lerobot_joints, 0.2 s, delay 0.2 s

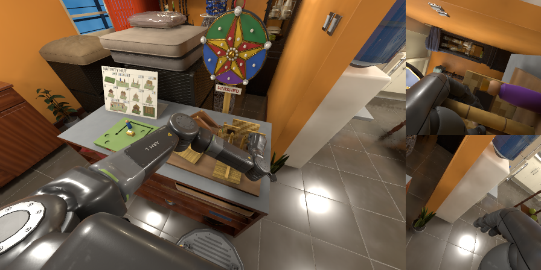R joints 7 117 24 108 -75 77 -143, 382 -398 461, 0 0 -100, 98 -17 0, 96, tips 15 -12 123, 21 106 124, 4 106 125, -13 107 122, -28 104 102. L joints 75 -1 -114 78 0 -84 81, 573 -49 80, 64 39 -66, -76 40 -50, 13, tips 15 -32 124, 24 -60 126, 6 -60 125, -10 -40 66, -22 -39 60. Torso joints 336. Base. Head 20 46. Camera 74 24 608, 64 24 -73, 34 -94 -1
{"right_j1.pos": 7.0, "right_j2.pos": 117.4, "right_j3.pos": 23.8, "right_j4.pos": 107.6, "right_j5.pos": -75.5, "right_j6.pos": 77.3, "right_j7.pos": -143.1, "right_grip.pos": 100, "right_thumb_x.pos": 14.9, "right_thumb_y.pos": -12.0, "right_thumb_z.pos": 123.1, "right_index_x.pos": 21.1, "right_index_y.pos": 105.6, "right_index_z.pos": 124.2, "right_middle_x.pos": 3.9, "right_middle_y.pos": 106.3, "right_middle_z.pos": 125.3, "right_ring_x.pos": -12.6, "right_ring_y.pos": 106.7, "right_ring_z.pos": 121.6, "right_little_x.pos": -28.2, "right_little_y.pos": 104.4, "right_little_z.pos": 102.2, "left_j1.pos": 75.5, "left_j2.pos": -1.0, "left_j3.pos": -114.4, "left_j4.pos": 78.3, "left_j5.pos": -0.1, "left_j6.pos": -83.8, "left_j7.pos": 80.7, "left_grip.pos": 14, "left_thumb_x.pos": 14.7, "left_thumb_y.pos": -31.8, "left_thumb_z.pos": 124.5, "left_index_x.pos": 23.9, "left_index_y.pos": -60.3, "left_index_z.pos": 125.7, "left_middle_x.pos": 6.2, "left_middle_y.pos": -60.0, "left_middle_z.pos": 125.3, "left_ring_x.pos": -10.1, "left_ring_y.pos": -40.2, "left_ring_z.pos": 66.1, "left_little_x.pos": -21.7, "left_little_y.pos": -39.4, "left_little_z.pos": 59.7, "t1.pos": 335.9, "forward.pos": 0.0, "left.pos": 0.0, "turn_left.pos": 0.0, "pan.pos": 20.0, "tilt.pos": 46.1}

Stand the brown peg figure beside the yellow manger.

{"right_j1.pos": 7.0, "right_j2.pos": 117.4, "right_j3.pos": 23.8, "right_j4.pos": 107.6, "right_j5.pos": -75.5, "right_j6.pos": 77.3, "right_j7.pos": -143.1, "right_grip.pos": 100, "right_thumb_x.pos": 14.9, "right_thumb_y.pos": -12.0, "right_thumb_z.pos": 123.1, "right_index_x.pos": 21.1, "right_index_y.pos": 105.6, "right_index_z.pos": 124.2, "right_middle_x.pos": 3.9, "right_middle_y.pos": 106.3, "right_middle_z.pos": 125.3, "right_ring_x.pos": -12.6, "right_ring_y.pos": 106.7, "right_ring_z.pos": 121.6, "right_little_x.pos": -28.2, "right_little_y.pos": 104.3, "right_little_z.pos": 102.2, "left_j1.pos": 76.2, "left_j2.pos": -0.6, "left_j3.pos": -113.9, "left_j4.pos": 79.4, "left_j5.pos": 0.4, "left_j6.pos": -84.2, "left_j7.pos": 80.1, "left_grip.pos": 0, "left_thumb_x.pos": 15.7, "left_thumb_y.pos": -42.8, "left_thumb_z.pos": 121.3, "left_index_x.pos": 22.7, "left_index_y.pos": -56.5, "left_index_z.pos": 123.8, "left_middle_x.pos": 6.2, "left_middle_y.pos": -53.8, "left_middle_z.pos": 123.2, "left_ring_x.pos": -10.1, "left_ring_y.pos": -40.2, "left_ring_z.pos": 62.0, "left_little_x.pos": -20.5, "left_little_y.pos": -39.4, "left_little_z.pos": 56.2, "t1.pos": 335.9, "forward.pos": 0.0, "left.pos": 0.0, "turn_left.pos": 0.0, "pan.pos": 19.9, "tilt.pos": 46.0}
